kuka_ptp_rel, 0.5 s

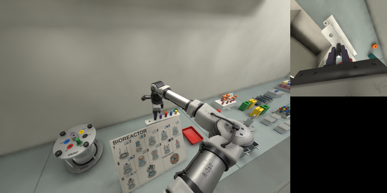R joints 80 98 -88 98 -82 91 -51, 689 -265 209, 0 0 -100, 93 -36 0, 17. Torso joints 690. Base. Camera 253 -30 700, 78 -28 -56, -34 -94 0

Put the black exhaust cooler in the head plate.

PTP_REL {A1 -0.23, A2 3.22, A3 3.44, A4 -1.47, A5 3.57, A6 3.17, A7 -0.48}
GRIP(0.4)
